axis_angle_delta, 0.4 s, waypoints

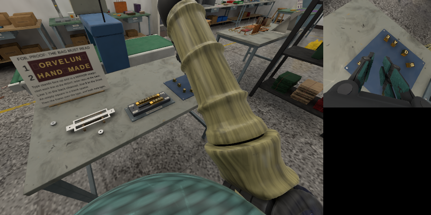R 821 -505 95, -39 -31 -87, -61 79 -1, 25. Base. Camera 126 -29 541, 65 -25 -72, -36 -93 0

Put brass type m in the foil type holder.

position: 1.8 -3.2 -1.4; rotation: 0.01 0.01 -1.00 27.0
base: 0.0 0.0 0.0
